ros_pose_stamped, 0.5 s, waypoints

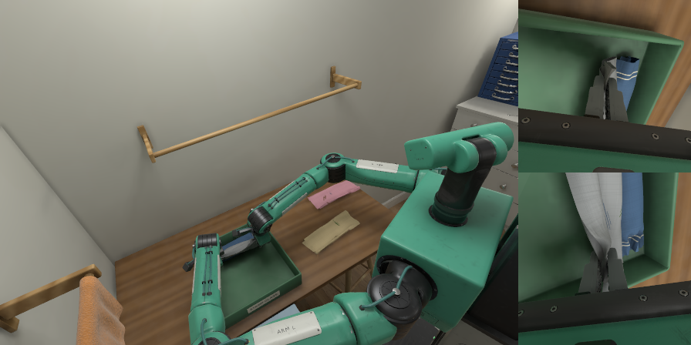R 605 189 859, 36 -11 -93, 88 -28 38, 9. L 666 377 860, 36 -11 -92, 88 -28 38, 4. Base. Camera 29 605 1730, 61 -52 -60, -71 -69 -13
right_pose: {position: {x: 0.6052, y: 0.1895, z: 0.8587}, orientation: {x: 0.793, y: 0.578, z: 0.115, w: 0.155}}
right_gripper: {position: 0.0089}
left_pose: {position: {x: 0.6665, y: 0.3771, z: 0.8596}, orientation: {x: 0.793, y: 0.578, z: 0.115, w: 0.156}}
left_gripper: {position: 0.0039}
base: {forward: 0.0000, left: 0.0000, turn_left: 0.000}

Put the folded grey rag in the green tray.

right_pose: {position: {x: 0.5566, y: 0.2048, z: 0.8374}, orientation: {x: 0.800, y: 0.583, z: 0.085, w: 0.111}}
right_gripper: {position: 0.0056}
left_pose: {position: {x: 0.6191, y: 0.3929, z: 0.8382}, orientation: {x: 0.801, y: 0.582, z: 0.082, w: 0.115}}
left_gripper: {position: 0.0000}
